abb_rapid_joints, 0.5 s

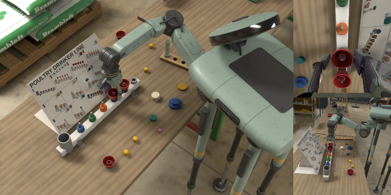R joints 10 108 -82 110 -70 91 -4, 530 333 100, 0 0 -100, 97 26 0, 67. Torso joints 590. Base. Camera -473 857 1528, 50 -35 -79, -58 -81 0
MoveAbsJ [10.2,108.3,-81.7,109.8,-70.1,91.3,-3.9], vmax, fine, tool0;
g_MoveTo 67.1;
Set_torso [589.6];
Set_base [0.0,0.0,0.0];

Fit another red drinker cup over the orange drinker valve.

MoveAbsJ [11.1,110.1,-78.9,108.4,-67.5,93.7,-5.1], vmax, fine, tool0;
g_MoveTo 76.4;
